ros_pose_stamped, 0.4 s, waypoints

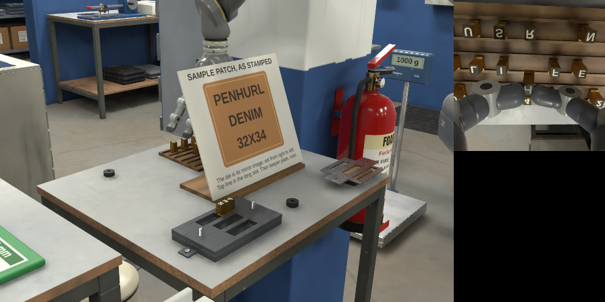R 588 -413 74, 0 0 -100, 63 78 0, 5, tips 0 -16 158, 30 115 165, 0 12 160, -30 115 165. Base. Camera 418 760 446, 11 -93 -35, -99 -12 1
pose: {position: {x: 0.5880, y: -0.4128, z: 0.0743}, orientation: {x: 0.333, y: 0.943, z: 0.000, w: 0.001}}
gripper: {position: 0.0045}
thumb: {thumb_x: 0.0000, thumb_y: -0.0160, thumb_z: 0.1583}
index: {index_x: 0.0303, index_y: 0.1148, index_z: 0.1647}
middle: {middle_x: 0.0000, middle_y: 0.0118, middle_z: 0.1604}
ring: {ring_x: -0.0303, ring_y: 0.1155, ring_z: 0.1646}
base: {forward: 0.0000, left: 0.0000, turn_left: 0.000}

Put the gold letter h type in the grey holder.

pose: {position: {x: 0.5922, y: -0.4154, z: 0.0855}, orientation: {x: 0.333, y: 0.943, z: 0.001, w: 0.000}}
gripper: {position: 0.0000}
thumb: {thumb_x: 0.0000, thumb_y: -0.0139, thumb_z: 0.1574}
index: {index_x: 0.0303, index_y: 0.1145, index_z: 0.1643}
middle: {middle_x: 0.0000, middle_y: 0.0096, middle_z: 0.1590}
ring: {ring_x: -0.0303, ring_y: 0.1154, ring_z: 0.1647}
base: {forward: 0.0002, left: 0.0000, turn_left: 0.000}
